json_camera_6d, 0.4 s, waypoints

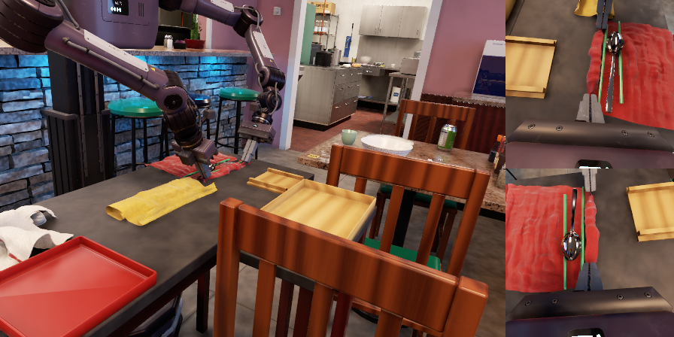R -132 13 1020, 20 67 72, 86 24 -46, 2. L -20 -31 1170, -36 91 -20, -86 -23 46, 2. Base. Camera 379, 8 -94 -33
{"right": {"position": [-0.132, 0.013, 1.020], "rotation": [0.477, -0.705, 0.524, 0.855, 0.235, -0.462], "gripper": 0.002}, "left": {"position": [-0.020, -0.031, 1.170], "rotation": [-0.373, -0.338, -0.864, -0.856, -0.235, 0.461], "gripper": 0.002}, "base": [0.000, 0.000, 0.000]}

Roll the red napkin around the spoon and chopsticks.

{"right": {"position": [-0.120, 0.015, 1.014], "rotation": [0.475, -0.705, 0.526, 0.855, 0.230, -0.464], "gripper": 0.002}, "left": {"position": [-0.009, -0.030, 1.166], "rotation": [-0.374, -0.334, -0.865, -0.858, -0.230, 0.460], "gripper": 0.003}, "base": [0.000, 0.000, 0.000]}
